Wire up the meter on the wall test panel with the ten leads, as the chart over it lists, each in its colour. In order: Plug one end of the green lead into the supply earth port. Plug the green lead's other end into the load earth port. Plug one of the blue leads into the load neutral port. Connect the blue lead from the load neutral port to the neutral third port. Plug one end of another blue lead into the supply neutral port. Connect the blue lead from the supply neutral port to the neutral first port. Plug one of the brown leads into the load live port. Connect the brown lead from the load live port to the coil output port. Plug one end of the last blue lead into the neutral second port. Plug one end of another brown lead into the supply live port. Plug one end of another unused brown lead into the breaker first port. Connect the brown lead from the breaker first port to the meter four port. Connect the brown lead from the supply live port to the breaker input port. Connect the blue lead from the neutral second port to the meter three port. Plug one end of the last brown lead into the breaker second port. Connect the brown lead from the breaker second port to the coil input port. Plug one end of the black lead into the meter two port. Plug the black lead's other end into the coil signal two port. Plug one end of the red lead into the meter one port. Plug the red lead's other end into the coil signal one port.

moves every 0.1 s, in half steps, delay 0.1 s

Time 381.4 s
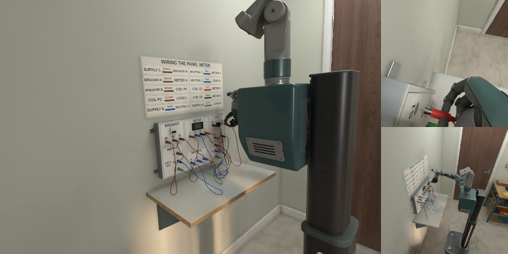C509 R553553561434575505568557546001t519535606i521556607m506545562r490543556l478542551e633525501

hold
hold
R501496496500500500500
hold
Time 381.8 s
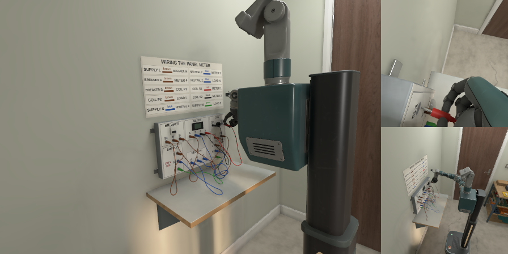C509 R552553561436577503569556545001t520535606i521557608m506545562r490543556l478542551e631525502

R498498499502498501500
R498498499503492502500
R497496501505492503500
R497496501503496502500
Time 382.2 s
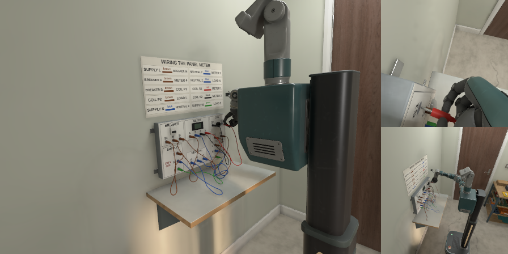C509 R552553561435576502568556547001t520535606i521557608m506545562r490543556l478542551e631525501

R496498502
R495496504
R497494505503502502500
R499492504508506505500
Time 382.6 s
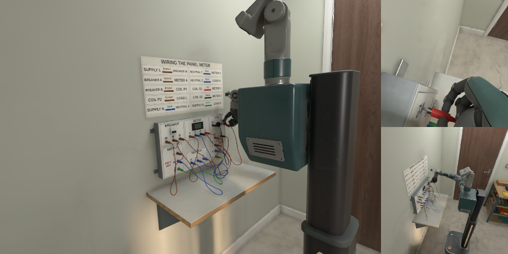C509 R551552563434576502566557549001t520535606i521557608m506545562r490543556l478542551e631525502

R497492505514510512500t503512494i500489493
R492494509518516517500t504514492i501487491
R487496508517514514500t504517490i502485490
R486498510511508509500t504519489i504484490
